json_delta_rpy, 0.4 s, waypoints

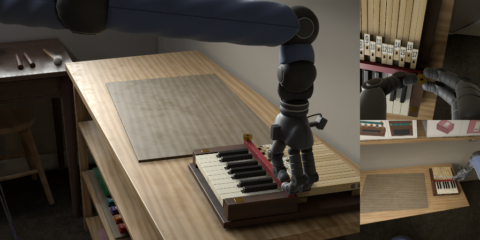R 790 -837 76, -1 1 -100, 2 -100 -1, 10, tips 0 -17 157, 15 16 159, -15 16 159. Base. Camera 173 -1884 714, 30 88 -37, 94 -33 -1

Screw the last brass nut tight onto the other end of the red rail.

{"arm": {"position": {"x": -1.9, "y": -0.3, "z": 0.3}, "rotation": {"roll": -0.2, "pitch": -0.3, "yaw": 5.1}, "grip": 0.12, "thumb": {"thumb_x": 0.0, "thumb_y": -4.5, "thumb_z": 0.5}, "index": {"index_x": 0.0, "index_y": 3.9, "index_z": 0.5}, "middle": {"middle_x": 0.0, "middle_y": 4.4, "middle_z": 0.5}}, "base": {"forward": 0.1, "left": 0.1, "turn_left": 0.0}}
